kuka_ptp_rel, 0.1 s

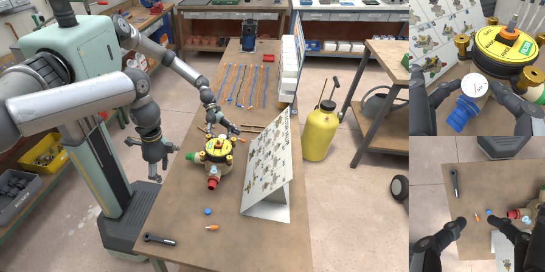R joints 112 59 -109 120 -84 9 60, 452 -298 289, 1 0 -100, -1 100 0, 32, tips 0 -26 145, 23 98 133, 0 24 147, -23 103 129. L joints 26 47 -50 95 -28 2 133, 578 101 112, 45 -75 -49, -85 -52 1, 43, tips 0 30 144, 23 -89 140, 0 -31 147, -23 -95 136. Torso joints 820. Base. Camera 723 -735 857, -20 73 -65, 97 23 -5

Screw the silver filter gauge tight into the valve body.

R: PTP_REL {A1 -0.03, A2 -0.06, A3 -0.01, A4 -0.09, A5 0.02, A6 0.00, A7 -0.03}
R: GRIP(32.2)
L: PTP_REL {A1 -1.93, A2 -0.29, A3 0.52, A4 1.90, A5 2.88, A6 -3.75, A7 0.74}
L: GRIP(33.6)
L: SET_thumb({thumb_x 0.0, thumb_y -3.7, thumb_z -0.5})
L: SET_index({index_x 0.0, index_y 1.9, index_z 1.7})
L: SET_middle({middle_x 0.0, middle_y 5.3, middle_z -0.9})
L: SET_ring({ring_x 0.0, ring_y 3.0, ring_z 1.9})
